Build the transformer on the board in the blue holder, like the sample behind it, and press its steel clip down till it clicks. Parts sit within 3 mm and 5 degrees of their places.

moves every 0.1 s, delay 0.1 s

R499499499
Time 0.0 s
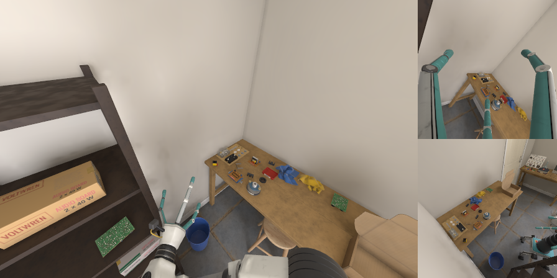C535 R479633339512507599599489489175t500404700i583548700m417548700e551584260 E528536

E490508
E465527
E431554
E399579
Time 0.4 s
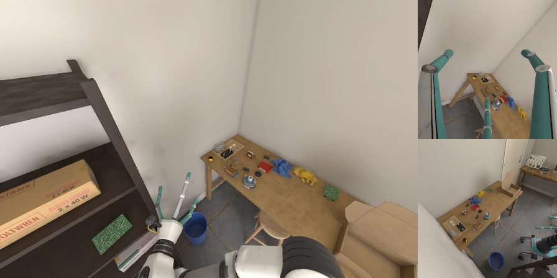C540 R468631336501507600599489500175t500404700i583548700m417548700e548582266 E522541

E379594
E377596
E394582
E427557
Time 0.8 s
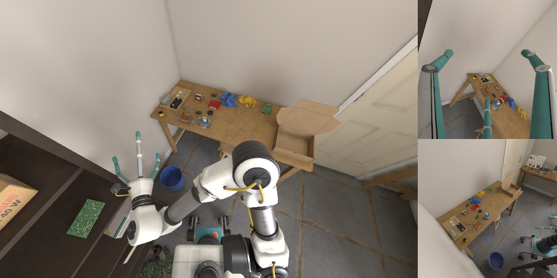C562 R423624313454507589588489546175t500404700i583548700m417548700e526576287 E493563

hold
hold
hold
hold
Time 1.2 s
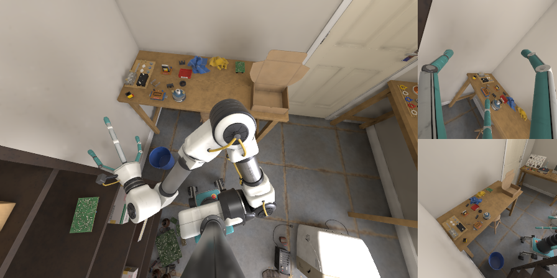C568 R413623303443507582581489558175t500404700i583548700m417548700e519574292 E486569

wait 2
Rt500504500i496498500m504498500
Rt500504499i493496501m507496501
Rt500505500i476486507m524486507
Rt500508500i476486506m524486506
Rt500509500i475486504m525486504
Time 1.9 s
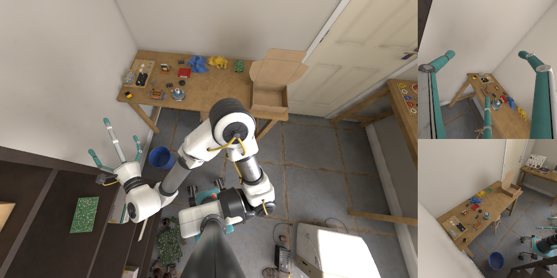C568 R413623303443507582581489558161t500408699i573542702m427542702e519574292 E486569

Rt500509500i475486502m525486502
Rt500506500i475486500m525486500
Rt500504500i476486498m524486498
Ri481489497m519489497
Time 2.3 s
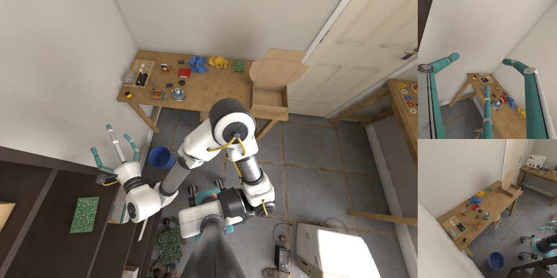C568 R413623303443507582581489558094t500420699i535520706m465520706e519574292 E486569

Ri486491496m514491496
Ri489494495m511494495
Ri493496496m507496496
Ri496498498m504498498
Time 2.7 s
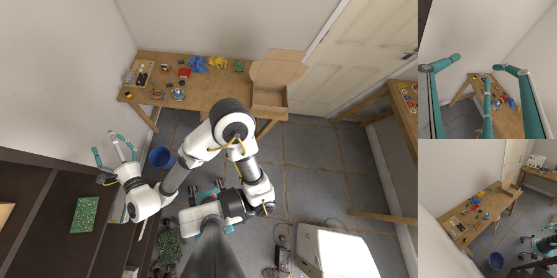C568 R413623303443507582581489558063t500422699i516509701m484509701e519574292 E486569

hold
hold
R499499498
R498499497
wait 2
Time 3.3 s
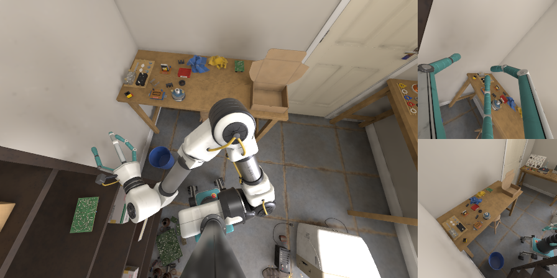C568 R413623302443507582581489558060t500422699i513508700m487508700e519574292 E486569

hold
hold
R507501504493501504500
R516503510485503509500
R530507520474506517500
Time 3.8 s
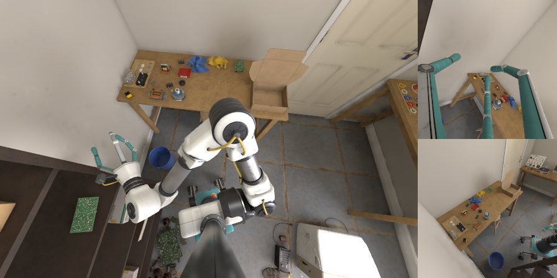C568 R414623303443509582581492558060t500422699i513508700m487508700e519574292 E486569

R542510529466510523500
R552514536460514527500
R558517542456517529500
R561520545456520529500
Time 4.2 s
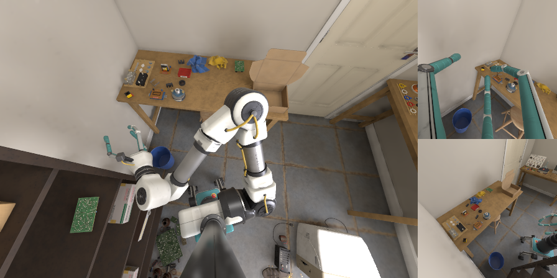C568 R427628312447526581584533544060t500422699i513508700m487508700e531580306 E486569

R562522547458523529500
R561523548461525527500
R560524548463527525500
R559525548465528523500
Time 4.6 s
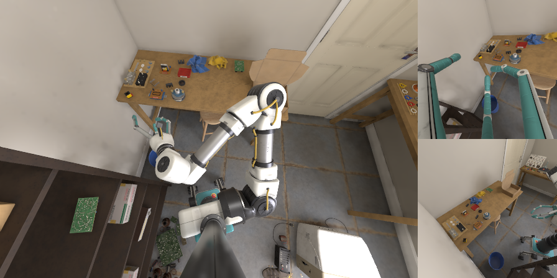C568 R450638329456549575569572493060t500422699i513508700m487508700e557597326 E486569

R558526548467529521500
R558526548470529519500
R558527549472530518500
R558528549473530516500
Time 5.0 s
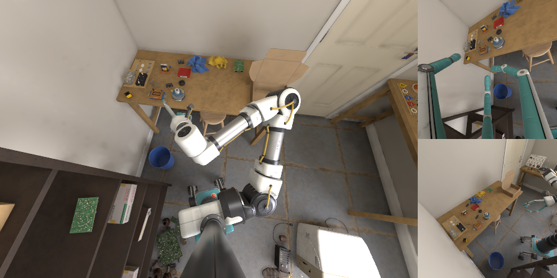C568 R469647345465566567542574448060t500422699i513508700m487508700e578611330 E486569

R557528549475531515500
R557528550477531514500e553534491
R556529550478532513500e546530489
R557529550479532511500
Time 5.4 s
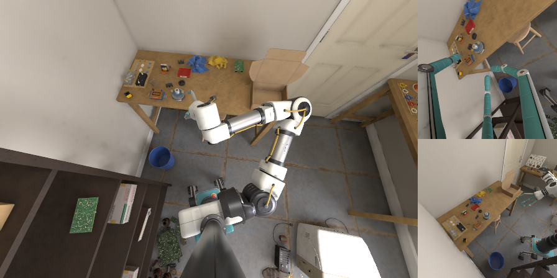C568 R489658360475578557507560421060t500422699i513508700m487508700e595623328 E486569

R556529550481532510500
R556530550482532509500
R555531550484532508500
R553529548485531506500
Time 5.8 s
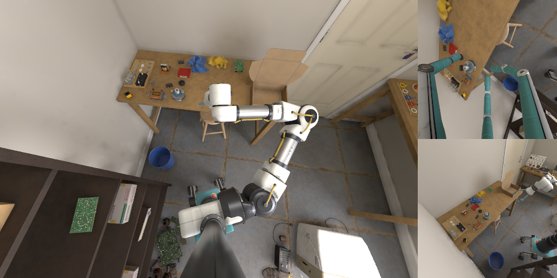C568 R507669376484587546471541413060t500422699i513508700m487508700e605631325 E486569

R549527544487528505500e514514494
R540522536490523504500
R530517528493518503500
R518510516496511501500
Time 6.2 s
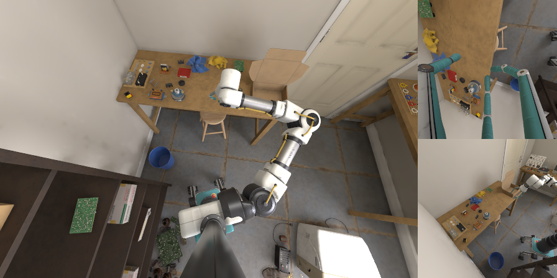C568 R522677388491592538446527420060t500422699i513508700m487508700e608635323 E486569

hold
hold
hold
hold
hold
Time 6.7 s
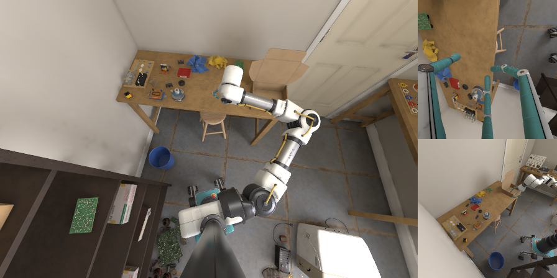C568 R525678391493593537442526423060t500422699i513508700m487508700e608635323 E486569

hold
R499498499
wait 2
B502499502
B509498508
B520496517
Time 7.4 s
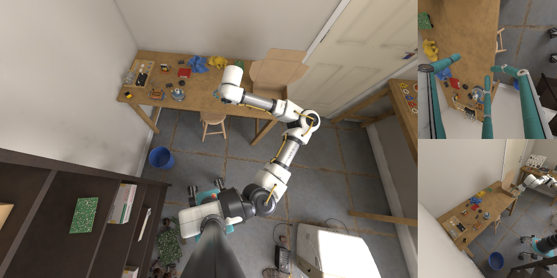C568 R525678391493593537442526423060t500422699i513508700m487508700e608635324 E486569

R498500501 B532494526
B542493535
R499499500 B550492543
B557491549
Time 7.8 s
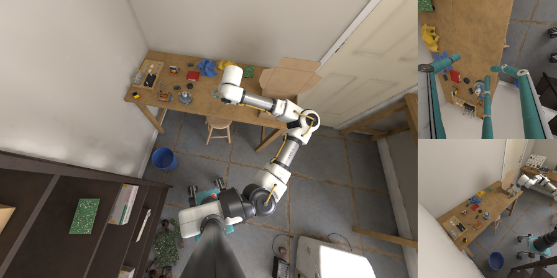C568 R524678391493593537442526423060t500422699i513508700m487508700e610635320 E486569

B563490553
B568489557
B570489559
B570489560
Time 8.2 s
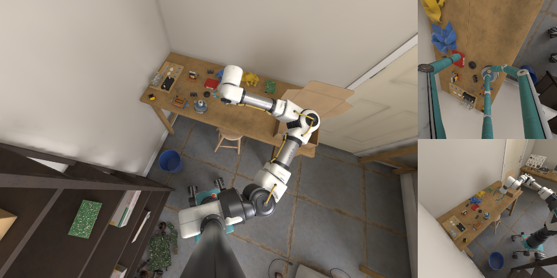C568 R524678391493593537442526423060t500422699i513508700m487508700e610635317 E486569

B568490558
B565490555
B560491551
B553491545
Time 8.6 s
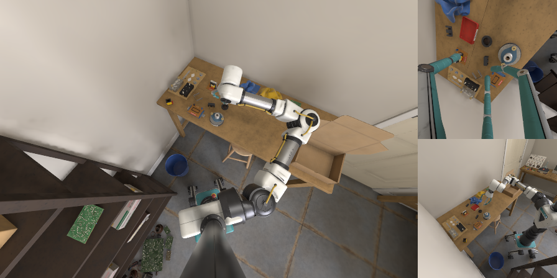C568 R524678390493593536442526423060t500422699i513508700m487508700e609635318 E486569

B545492538
B535493531
B525495522
B514498512
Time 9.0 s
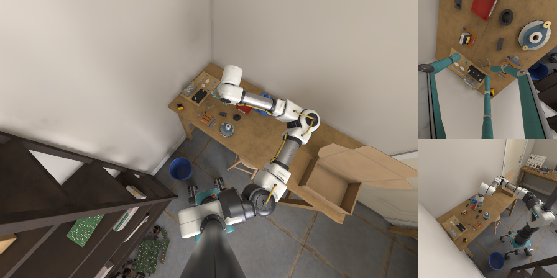C569 R524678390493593536442526422060t500422699i513508700m487508700e608635322 E486569

hold
hold
hold
hold
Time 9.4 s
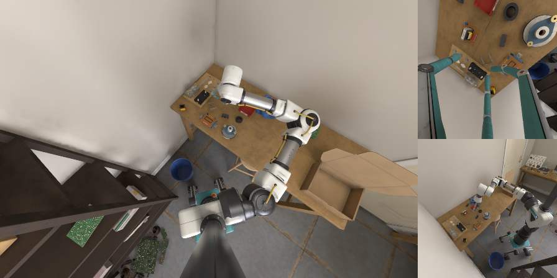C568 R524678391493593537442526423060t500422699i513508700m487508700e608635324 E486569

hold
hold
hold
hold
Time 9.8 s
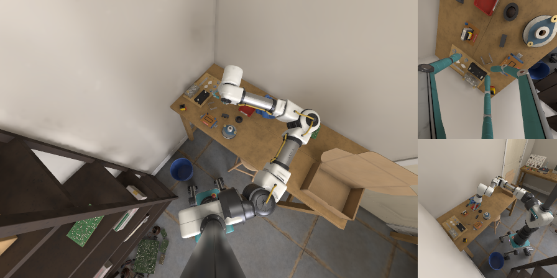C568 R525678391493593537442526423060t500422699i513508700m487508700e608635323 E486569

R507503506500502500500
R516508514500505501500
R530516525499512503500
R540522535498518504500
R548527542498527506500
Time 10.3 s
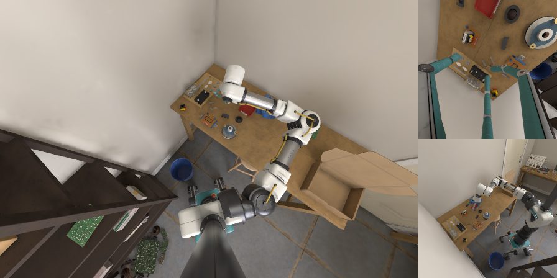C568 R531681396494593536436524427060t500422699i513508700m487508700e611638322 E486569

R552530546498534507500e506515498
R554532548498541508500e501513501
R555532549499545509500e496513505
R555532549500547509500e493513506
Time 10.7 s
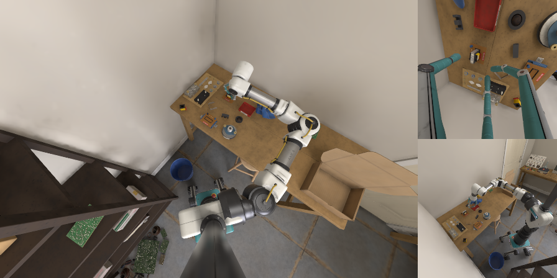C568 R548691411500594534412516455060t500422699i513508700m487508700e611642322 E486569

R555533549501548509500
R556534549502546508500
R555535548502543507500
R552535545502536505500
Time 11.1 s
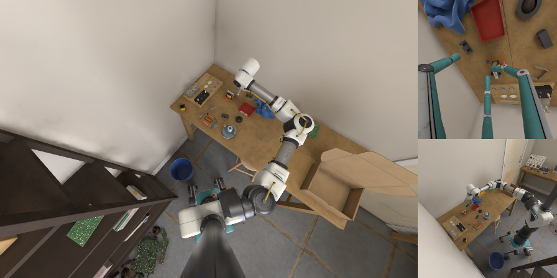C568 R566703427508594532400506506060t500422699i513508700m487508700e607647326 E486569

R547532541503529504500
R538528532503521503500
R527523523503513502500
R516514513
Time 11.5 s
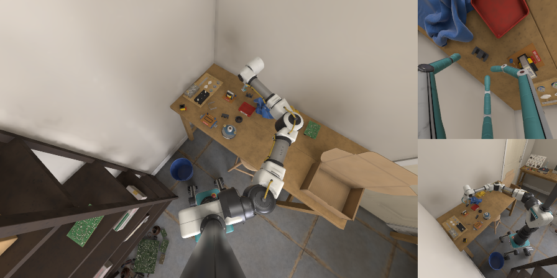C568 R581714440513594530407501537060t500422699i513508700m487508700e599652330 E486569

R507506505501503500500
hold
hold
hold
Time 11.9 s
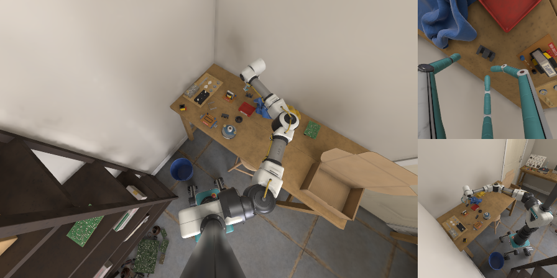C568 R584717443514594531409500541060t500422699i513508700m487508700e598653330 E486569

hold
hold
R494506497500499499500e497501501
R491515495500498499500
R491525495
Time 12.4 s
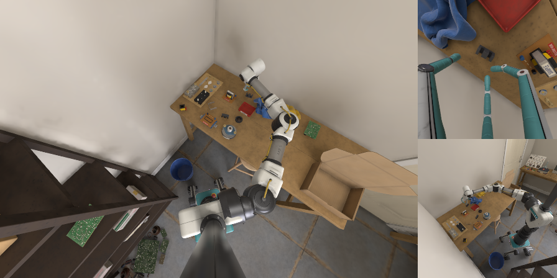C568 R583719442514594531408500540060t500422699i513508700m487508700e598653330 E486569

R495530496
R498530497
R499526498
R499520498
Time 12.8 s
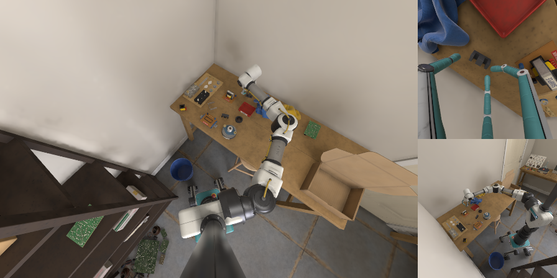C568 R582727441514594531408501539060t500422699i513508700m487508700e599656330 E486569

R499514498
R499509498
hold
R499501498
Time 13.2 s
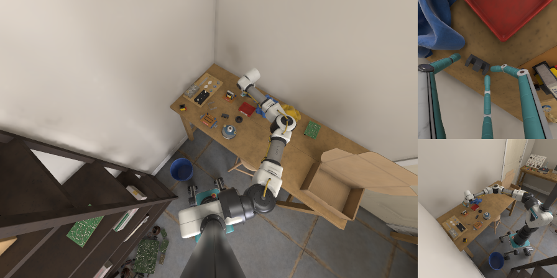C568 R582733441514594531408501539060t500422699i513508700m487508700e598659330 E486569

hold
hold
hold
Rt500513500i492495500m508495500
Rt500524502
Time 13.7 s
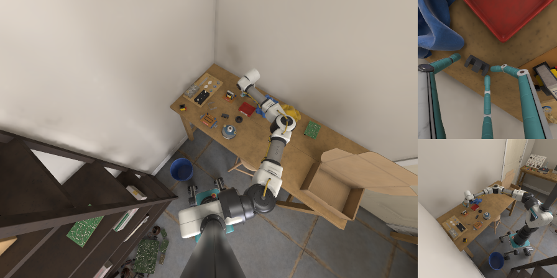C568 R582733441514594531408501539059t500422699i513508700m487508700e598659330 E486569

Rt500523502
Rt500518500
Rt500518499i498498499m502498499
Rt500521499i497495498m503495498
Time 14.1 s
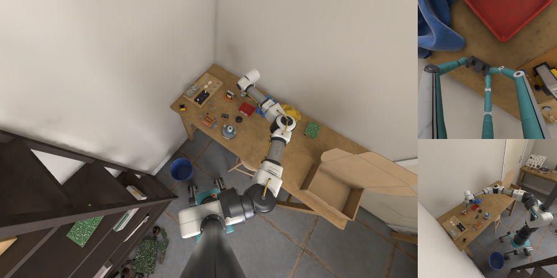C568 R582733441514594531408501539038t500444701i506507700m493507701e598659330 E486569

Rt500523499i497490497m504490497
Rt500523498i496485495m505485495
Rt500523498i496480494m506481494
Ri494479493m507478493
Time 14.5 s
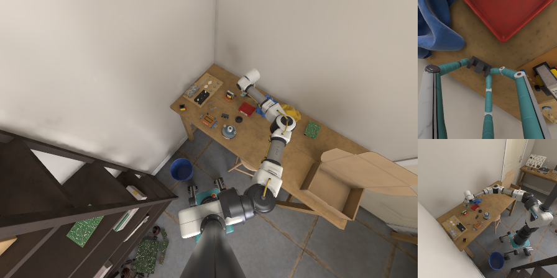C568 R582733441514594531408501539036t500445701i507507700m494507700e598659330 E486569

hold
hold
hold
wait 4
R499485498
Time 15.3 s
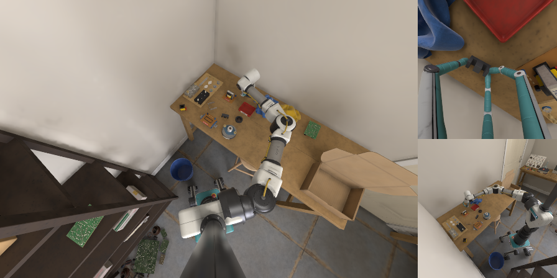C568 R582733441514594531408501539036t500443701i507505699m494505699e598659330 E486569

R495472495
R482457487500501501500e504482499
R466450476499502501500
R450453466498504502500
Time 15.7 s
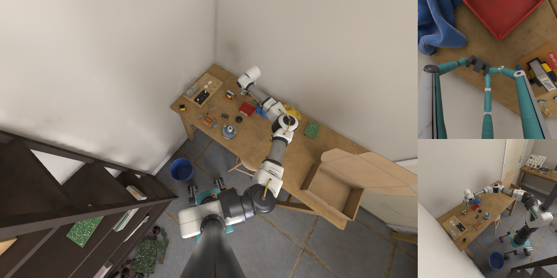C568 R578723438513594531408500540035t500442701i506504699m495504699e600654329 E486569

R439460458497505502500
R431470453496506502500e493489504
R427477451495506502500e488491506
R425484449494507502500e482492509
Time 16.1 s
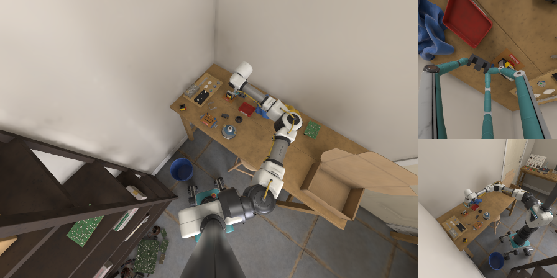C568 R557712425513595527411499546034t500443701i506504699m495504699e600650329 E486569

R425489449494507503500e479495511
R425494449494507503500e475498512
R426496450495507503500e472500513
R426500449495507502500e469502513
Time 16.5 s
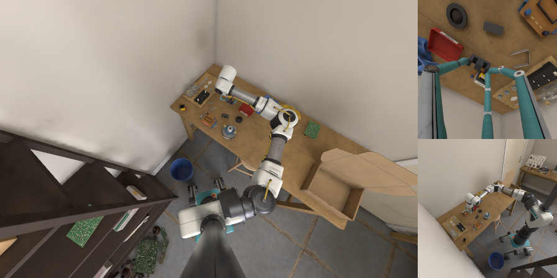C568 R533710409512597520415500553034t500443701i506504699m495504699e593648333 E486569

R426505449495506502500e466504513
R429512452496505501500e465507512
R435517456497504501500e466509511
R450522465498503501500
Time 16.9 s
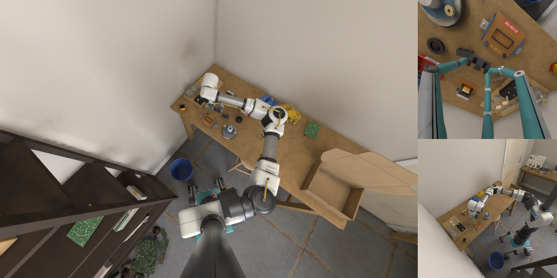C568 R510713393512598516418501558034t500443701i506504699m495504699e582650337 E486569

R466524475498502501500
R482518486
hold
hold
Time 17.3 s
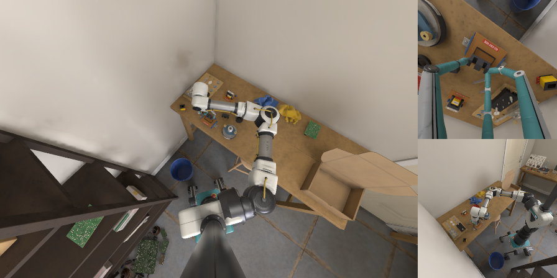C568 R502720387511598514419501559034t500443701i506504699m495504699e578653338 E486569

hold
hold
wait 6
R499500498503501502500
R498500495506502505500
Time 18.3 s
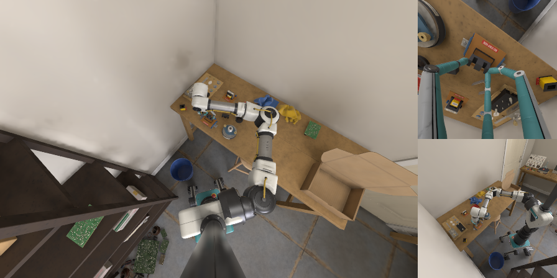C568 R502720387511598514419501559034t500443701i506504699m495504699e578653338 E486569

R498501493508503507500
R497501492508503508500
R498502494
R498504496503501503500
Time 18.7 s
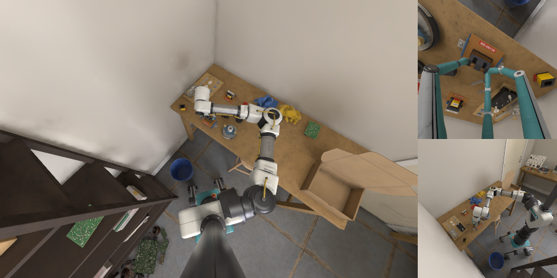C568 R501721386504598521422490561034t500443701i506504699m495504699e584655337 E486569

R499503498
R499503499
R502501499
R503500500
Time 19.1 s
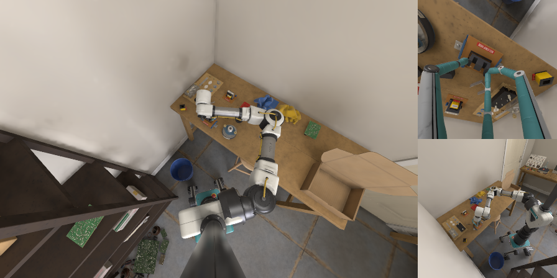C568 R501722386503597523422488561034t500443701i506504699m495504699e584656336 E486569

R502500499501501496500
R498501497503501493500
R494503496505501489500
R493504496506500487500
